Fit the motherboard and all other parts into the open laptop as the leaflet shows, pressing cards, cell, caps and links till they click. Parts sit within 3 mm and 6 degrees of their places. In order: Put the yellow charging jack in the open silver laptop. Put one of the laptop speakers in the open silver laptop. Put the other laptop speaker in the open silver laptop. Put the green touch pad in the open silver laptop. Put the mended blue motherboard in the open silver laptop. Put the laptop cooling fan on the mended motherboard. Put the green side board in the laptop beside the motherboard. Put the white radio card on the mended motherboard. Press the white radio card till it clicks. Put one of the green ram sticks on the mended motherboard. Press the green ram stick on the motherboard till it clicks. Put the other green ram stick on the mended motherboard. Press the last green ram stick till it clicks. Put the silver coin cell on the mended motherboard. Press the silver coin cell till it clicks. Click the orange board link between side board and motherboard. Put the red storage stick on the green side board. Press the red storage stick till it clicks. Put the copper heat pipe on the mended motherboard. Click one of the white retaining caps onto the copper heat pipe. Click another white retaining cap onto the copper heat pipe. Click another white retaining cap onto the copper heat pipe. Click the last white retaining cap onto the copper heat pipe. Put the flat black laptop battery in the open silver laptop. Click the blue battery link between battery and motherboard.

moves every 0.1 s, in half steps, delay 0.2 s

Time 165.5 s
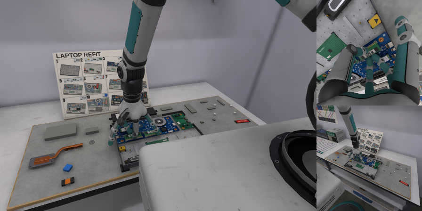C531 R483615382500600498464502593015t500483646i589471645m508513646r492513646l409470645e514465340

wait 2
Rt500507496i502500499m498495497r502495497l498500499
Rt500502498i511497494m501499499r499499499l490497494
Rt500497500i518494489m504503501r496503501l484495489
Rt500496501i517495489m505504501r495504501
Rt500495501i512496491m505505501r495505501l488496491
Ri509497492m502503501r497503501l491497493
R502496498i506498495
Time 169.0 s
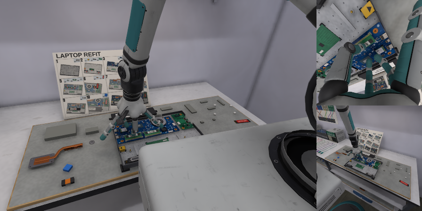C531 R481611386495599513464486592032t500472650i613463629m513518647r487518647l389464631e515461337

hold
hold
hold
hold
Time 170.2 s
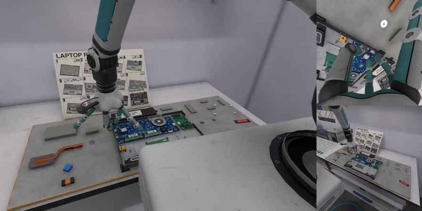C531 R460605380501600505506495600025t500479647i613463629m512517647r488517647l389464631e507462332

R450524483496522501500
R471522491
R487516494
R496510497
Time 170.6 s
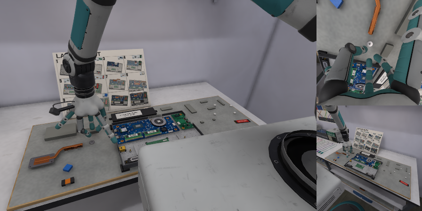C531 R446610376501600500529500596025t500479647i613463629m512517647r488517647l389464631e498471331

R502504498500500502500
hold
hold
hold
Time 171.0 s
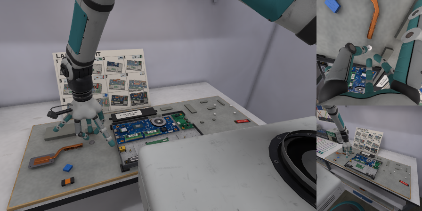C531 R445612375500600500529500596025t500479647i613463629m512517647r488517647l389464631e497473331

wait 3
R502512498
R505524497
R505528497
R502524498
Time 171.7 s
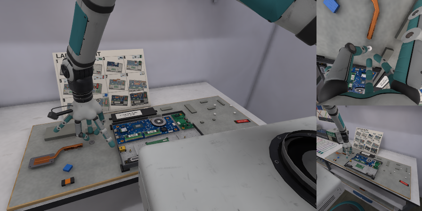C531 R445614375500600500529500596025t500479647i613463629m512517647r488517647l389464631e497474331

R502522498
R500516498
R502512498
R502506498
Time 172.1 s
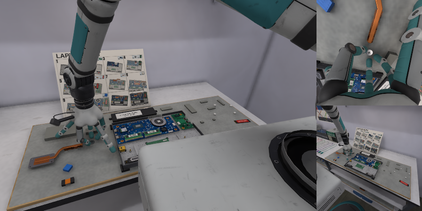C531 R445619375500600500529500596025t500479647i613463629m512517647r488517647l389464631e495478333

Rm501500500
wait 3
Rm501501500
hold
hold
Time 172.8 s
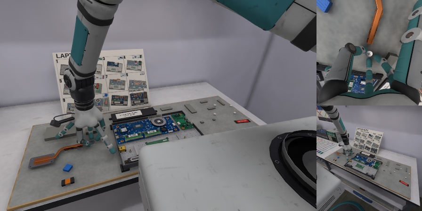C531 R445620375500600500529500596024t500480646i613463629m512516646r488516646l389464631e495479333

Rt500503500m498497500r502498500
Rt500505500r503496500
R504504499
Rt500505500m497496500r503496500
Rt500504500r503496500
Rt500504500m497497500
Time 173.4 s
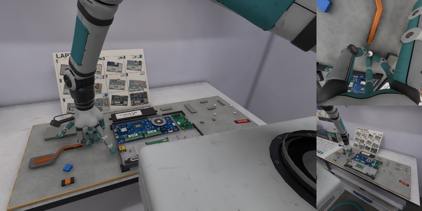C531 R445620375500600500529500596016t500484646i613463629m510514646r490513646l389464631e495479333

Rt500499500m497496500r500501500
Rr499501500
Rt500501500m500499500r501499500
Rt500506498i499500501m499498498r503496498l500500499
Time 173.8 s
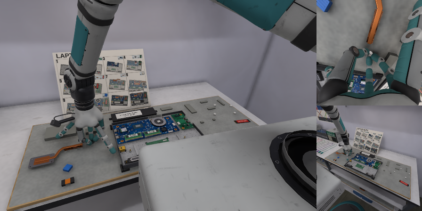C531 R445620375500600500529500596010t500487646i613463629m507510647r492511646l389464631e495479333

Rt500507497i496501503m498497497r504495497l502501502
Ri495502505l503501503
Ri495502505l503501503
Rt500504498i494502505r503496498l504501503
Rt500505497m497497498r504495497l505502504
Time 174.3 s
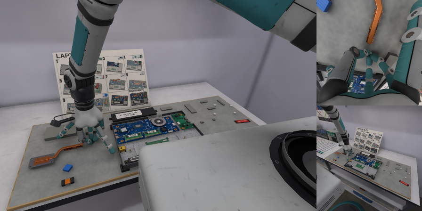C531 R445620375500600500529500596006t500490645i610464632m507509645r493510646l391465633e495479333

Rt500506497i495501504m497496498l504501503
R503502496i498501502l502501502
R503500496
R505494497i499500501l501500500
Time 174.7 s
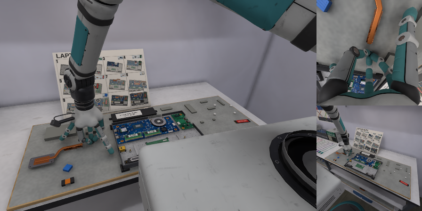C531 R445620375500600500529500596006t500490645i601467639m507508645r493509645l399467639e495479333

R505488497
R502480498i499500501l502501501
R502476498l505502503
R502476498l506502503
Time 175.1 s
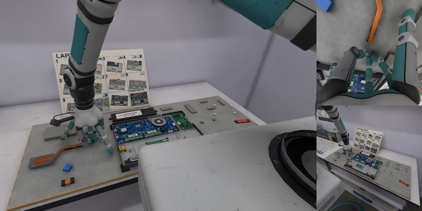C531 R445619375500600500529500596006t500490645i600467640m507508645r493509645l401468640e495478333

R502478500l505502503
R502482500l504501502
R502488498l504501502
R502492498
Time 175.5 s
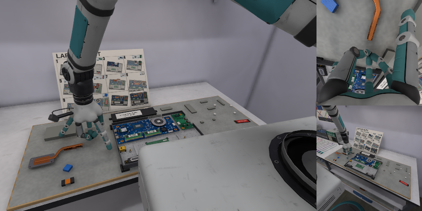C531 R445614375500600500529500596006t500490645i600467640m507508645r493509645l406470643e496475332

hold
hold
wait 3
R516486501500494500500
R534472506500490500500
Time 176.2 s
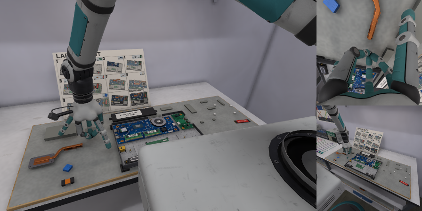C531 R445613375500600500529500596006t500490645i600467640m507508645r493509645l410471645e496474331

R560468516502482500500
R583474522500474500500
R599480525500468500500
R605486526500466500500
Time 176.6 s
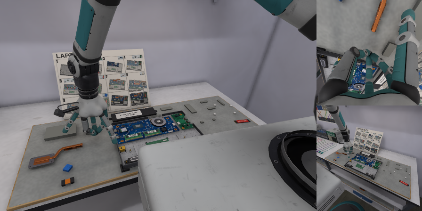C531 R451609377500600500521500598005t500490645i600467640m507508645r493509645l410471645e501469332

R605490528500468500500
R607494528500468500500
R607498528500468498500
R607500526500470498500
